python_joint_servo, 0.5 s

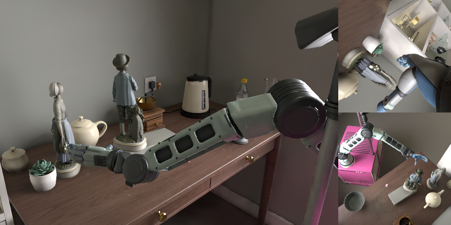R joints -102 42 -15 84 47 -39 -118, 360 807 168, 90 43 -1, -43 90 0, 81, tips 13 -22 97, 18 100 98, 3 100 99, -11 100 96, -23 97 79. Camera -424 552 602, 93 1 -36, 2 -100 2
arm.servo_j([-1.774, 0.729, -0.265, 1.463, 0.820, -0.679, -2.052])
arm.gripper.move(0.081)
arm.move_thumb(0.013, -0.022, 0.097)
arm.move_index(0.018, 0.100, 0.098)
arm.move_middle(0.003, 0.100, 0.099)
arm.move_ring(-0.011, 0.100, 0.096)
arm.move_little(-0.023, 0.097, 0.079)

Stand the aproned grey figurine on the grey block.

arm.servo_j([-1.726, 0.886, -0.297, 1.160, 1.011, -0.568, -2.229])
arm.move_thumb(0.013, -0.007, 0.102)
arm.move_index(0.018, 0.091, 0.101)
arm.move_middle(0.003, 0.095, 0.101)
arm.move_ring(-0.011, 0.097, 0.098)
arm.move_little(-0.023, 0.095, 0.081)
